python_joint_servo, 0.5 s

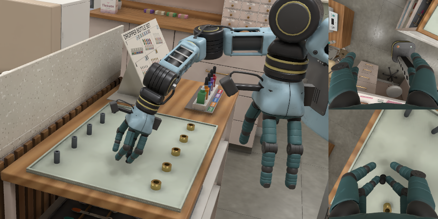R joints 84 15 -96 78 -112 69 -32, 576 -4 929, 34 7 -94, 19 -98 0, 28, tips 18 -22 131, 19 22 131, -19 12 132, -19 -14 133. L joints 160 86 -132 113 -74 115 -62, 358 405 1161, 0 0 -100, 0 -100 0, 112, tips 19 66 131, 19 -66 131, -19 -66 131, -19 66 131. Torso joints 729. Base. Camera 585 973 1459, -10 -92 -38, -99 6 10
right.servo_j([1.460, 0.259, -1.673, 1.364, -1.954, 1.211, -0.567])
right.gripper.move(0.028)
right.move_thumb(0.018, -0.022, 0.131)
right.move_index(0.019, 0.022, 0.131)
right.move_middle(-0.019, 0.012, 0.132)
right.move_ring(-0.019, -0.014, 0.133)
left.servo_j([2.800, 1.501, -2.295, 1.964, -1.298, 2.003, -1.076])
left.gripper.move(0.112)
left.move_thumb(0.019, 0.066, 0.131)
left.move_index(0.019, -0.066, 0.131)
left.move_middle(-0.019, -0.066, 0.131)
left.move_ring(-0.019, 0.066, 0.131)
torso.move(0.729)
base.move(0.000, 0.000, 0.000)

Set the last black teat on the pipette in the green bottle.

right.servo_j([1.514, 0.739, -1.679, 1.907, -1.987, 1.305, -0.378])
right.move_index(0.019, 0.023, 0.132)
right.move_middle(-0.019, 0.005, 0.130)
right.move_ring(-0.019, -0.008, 0.131)
left.servo_j([2.799, 1.502, -2.296, 1.963, -1.300, 2.004, -1.079])
